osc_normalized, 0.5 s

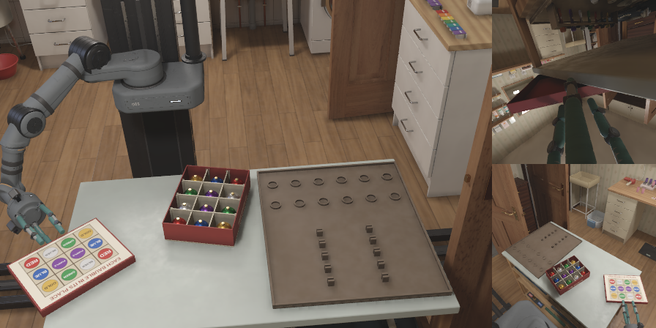R 590 -253 19, 80 60 0, -52 69 -50, 56. Base. Camera 1798 271 1164, -79 3 -61, 7 100 -4

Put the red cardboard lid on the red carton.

[0.003, 0.003, 0.001, 0.000, 0.000, 0.000, 0.51, 0.000, 0.000, 0.000]
